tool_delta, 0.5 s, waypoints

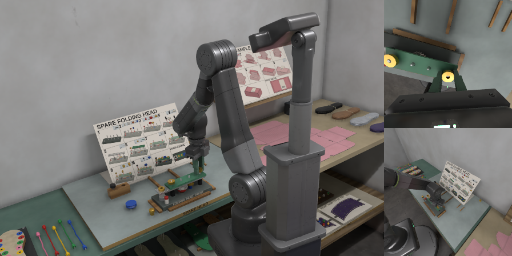R -24 789 1401, 0 100 0, 59 0 81, 27. Base. Camera 1699, -3 39 92, 100 7 0

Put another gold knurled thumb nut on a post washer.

R500500500500500615473 B500500500
